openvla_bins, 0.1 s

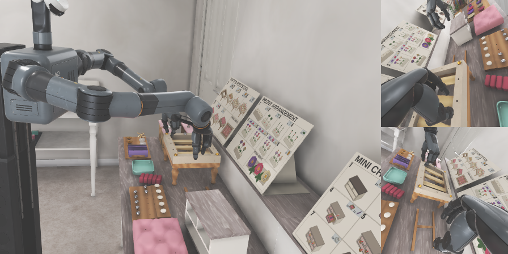R 29 98 1315, -9 95 31, 30 -28 91, 42, tips 17 17 124, 26 76 124, 6 76 125, -13 40 66. L -96 21 1652, -3 92 40, -75 -28 60, 13, tips 17 -26 123, 25 -67 125, 6 -44 75, -13 -40 66. Base. Camera 759, 8 -95 -32

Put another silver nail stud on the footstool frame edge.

128 128 128 128 128 128 112 128 128 128 128 128 128 128 128 128 128 128 128 121 139 114 128 131 129 34 128 128 128 128 128 128 128 128 128 128 128 128 128 128 128
